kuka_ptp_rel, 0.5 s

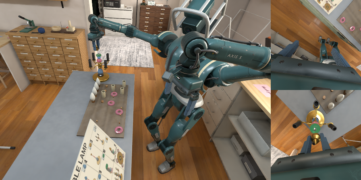R joints 93 63 -71 69 -97 110 -124, 490 -493 272, 0 1 -100, 78 62 0, 29. L joints -9 129 29 100 131 -97 26, 370 348 402, 0 0 -100, 0 -100 0, 110. Torso joints 447. Base. Camera 688 653 763, -34 -71 -62, -92 40 5

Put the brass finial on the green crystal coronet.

R: PTP_REL {A1 -3.24, A2 2.57, A3 0.01, A4 5.94, A5 1.59, A6 -2.61, A7 3.52}
R: GRIP(0.2)
